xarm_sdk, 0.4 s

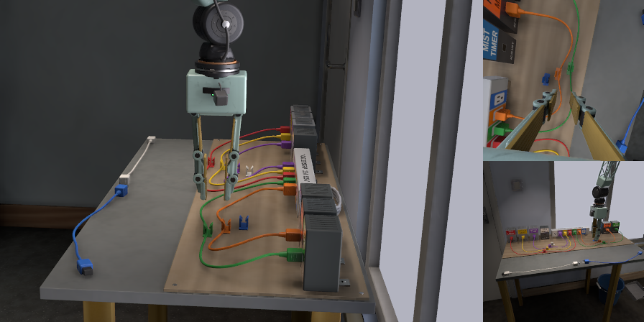R 707 244 880, 1 -1 -100, -100 -4 0, 36. Base. Camera 820 -1160 1330, -4 96 -27, 100 5 3
arm.set_servo_cartesian([706.6, 244.1, 880.1, -179.7, -0.4, -87.5])
arm.set_gripper_position(174)
base.move(0.0, 0.0, 0.0)

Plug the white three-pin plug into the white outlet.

arm.set_servo_cartesian([680.7, 269.3, 881.0, -179.8, -0.1, -105.9])
base.move(0.1, 0.0, 0.0)
